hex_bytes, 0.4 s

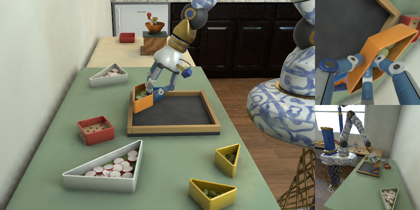R -18 365 860, -48 87 -7, -87 -49 -4, 4, tips 0 -16 146, 7 4 146, -6 3 146. Base. Camera 459, 0 43 90, 100 -1 0

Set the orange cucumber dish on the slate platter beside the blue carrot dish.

7E47EC83C800800800FFF800800800800800800800800800800800800
